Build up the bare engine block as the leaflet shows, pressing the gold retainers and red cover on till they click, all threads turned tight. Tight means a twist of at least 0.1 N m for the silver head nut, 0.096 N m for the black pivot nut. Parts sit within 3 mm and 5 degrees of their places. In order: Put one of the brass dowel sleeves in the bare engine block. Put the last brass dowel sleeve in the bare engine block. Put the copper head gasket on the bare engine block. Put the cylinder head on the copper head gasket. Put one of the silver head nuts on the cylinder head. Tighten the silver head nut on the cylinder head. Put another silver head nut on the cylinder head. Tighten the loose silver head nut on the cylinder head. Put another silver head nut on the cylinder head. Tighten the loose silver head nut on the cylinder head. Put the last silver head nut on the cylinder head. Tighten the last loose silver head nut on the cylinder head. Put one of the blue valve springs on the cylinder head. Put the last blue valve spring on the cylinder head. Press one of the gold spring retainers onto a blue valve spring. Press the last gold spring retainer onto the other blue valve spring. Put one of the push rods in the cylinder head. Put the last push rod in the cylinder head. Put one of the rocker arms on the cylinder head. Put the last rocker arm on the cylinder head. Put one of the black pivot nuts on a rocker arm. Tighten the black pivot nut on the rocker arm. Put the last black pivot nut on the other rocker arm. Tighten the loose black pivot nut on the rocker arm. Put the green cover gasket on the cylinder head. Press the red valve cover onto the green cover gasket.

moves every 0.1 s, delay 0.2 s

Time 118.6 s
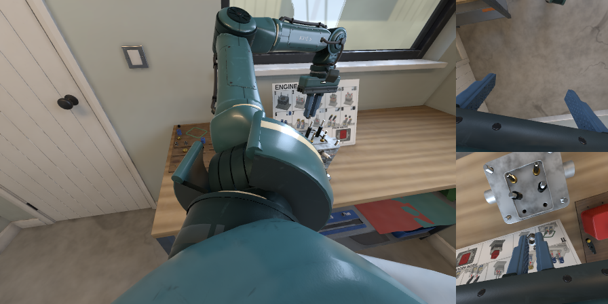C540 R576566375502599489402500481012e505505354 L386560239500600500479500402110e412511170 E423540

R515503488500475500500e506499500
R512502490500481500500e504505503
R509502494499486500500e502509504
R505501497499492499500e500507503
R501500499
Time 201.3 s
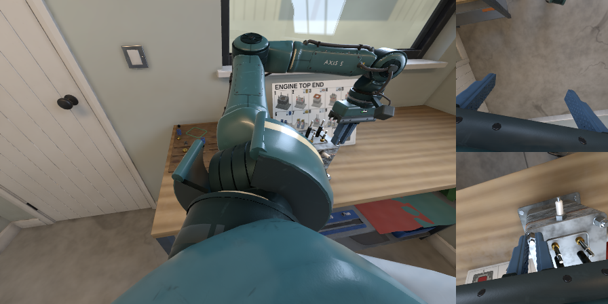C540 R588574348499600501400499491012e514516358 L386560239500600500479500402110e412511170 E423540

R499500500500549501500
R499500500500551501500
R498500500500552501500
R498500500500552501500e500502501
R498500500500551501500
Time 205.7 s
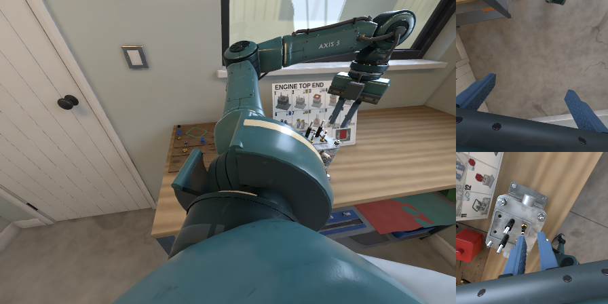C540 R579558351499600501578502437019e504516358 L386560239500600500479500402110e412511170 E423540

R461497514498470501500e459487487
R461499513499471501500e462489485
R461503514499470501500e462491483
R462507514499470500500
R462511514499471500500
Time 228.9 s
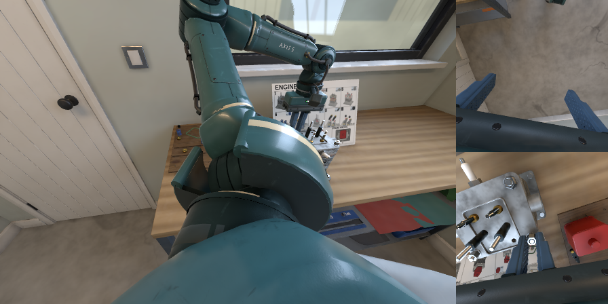C540 R559574365499600501401499515014e487502349 L386560239500600500479500402110e411511170 E423540

R498500500500554501500
R498500500500554501500
R498500500500554501500
R498501500500554501500e498511504
R498501500500553500500
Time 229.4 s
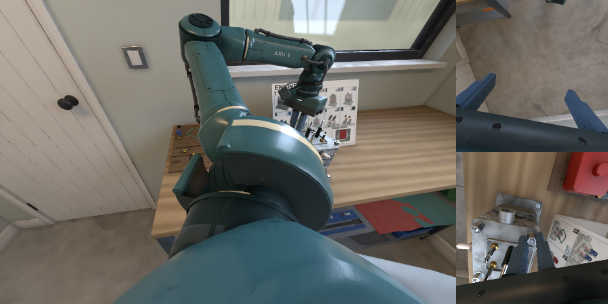C540 R559574364499600501462499593014e485511353 L386560239500600500479500402110e411511170 E423540

R498501500500554500500
R498501500500554501500
R498501500500555501500
R498501500500555501500e499508503
R498501500500554501500
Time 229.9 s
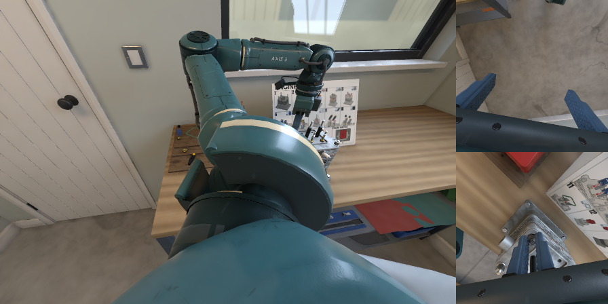C540 R559574364499600501560500580012e484517355 L386560239500600500479500402110e411511170 E423540

R498501500500554501500
R498501500499555501500
R497501500499554501500
R497501500500554501500
R497501500500551501510
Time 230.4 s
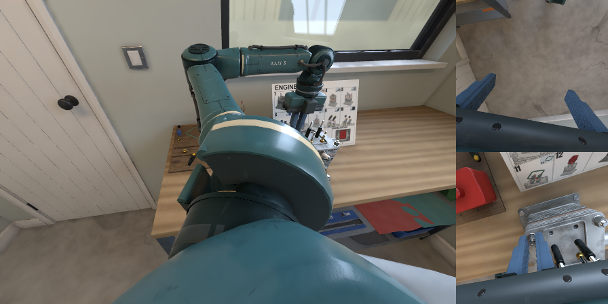C540 R559574365499600501599501490012e484523357 L386561239500600500479500402110e411512170 E423540

R497501500500534501507
R497501500500515500500
hold
R500500500
hold
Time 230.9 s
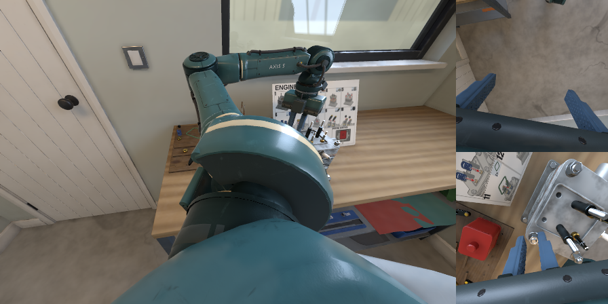C540 R559574364499600501574501433020e484525357 L386561239500600500479500402110e411512170 E423540

hold
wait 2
R500500500500477500500e500493498
R500500500500454500500
R500499500500445500500
R500499500500445500500
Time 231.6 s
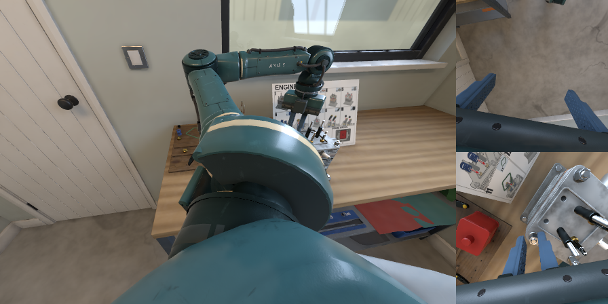C540 R559574364499600501592501462020e484523357 L386560239500600500479500402110e412511170 E423540

R500500501500445500500
R500500500500445500500
R500500500500445500500
R500500500500445500500
R500500500500445500500
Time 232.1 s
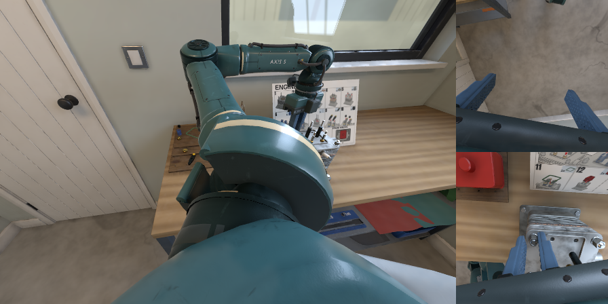C540 R559574364499600501579500561019e484518355 L386560239500600500479500402110e412511170 E423540

R500500500500445500500
R500500500500444500500
R501500500500445500500e503485495
R501500499500445500500
R500500500500445500500
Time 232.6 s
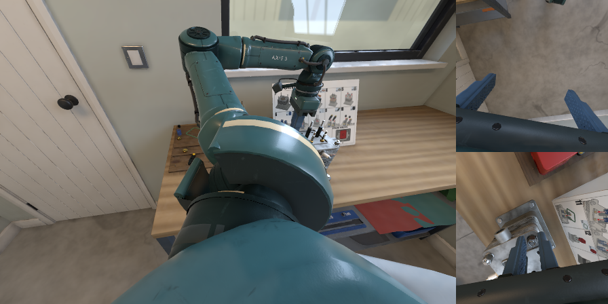C540 R559574364499600501477499597019e485512353 L386560239500600500479500402110e412511170 E423540

R500500500500445500500
R500499500500445500500
R500499500500445500500
R500500500500445499500
R501500500500445499500e507482491
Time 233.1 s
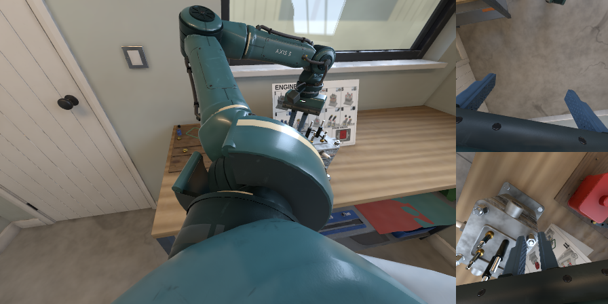C540 R558574365498600501408498538019e487504350 L386560239500600500479500402110e412511170 E423540

R500500500500449500500
R500500500500468500500
R500500500500489500500
hold
R500500500500501500490
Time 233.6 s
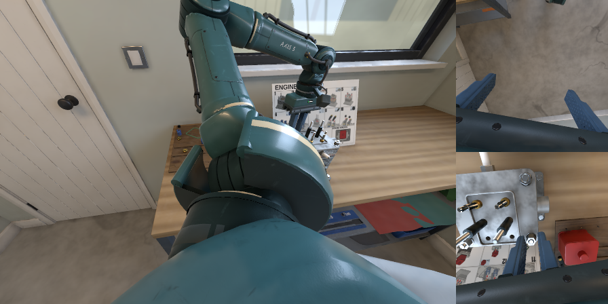C540 R558574365499600501405499469019e489498346 L386560239500600500479500402110e412511170 E423540

hold
R500500500500500500500
hold
R499500499500504500500
R499500499500523500495
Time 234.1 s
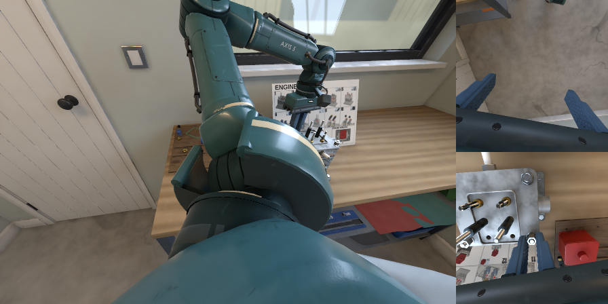C540 R559574365499600501405499469014e489498346 L386560239500600500479500402110e412511170 E423540

R499500499500543500500
R499500499499552501500
R498500499499555501500e496515507
R498500500500555500500
R498500501500555500500
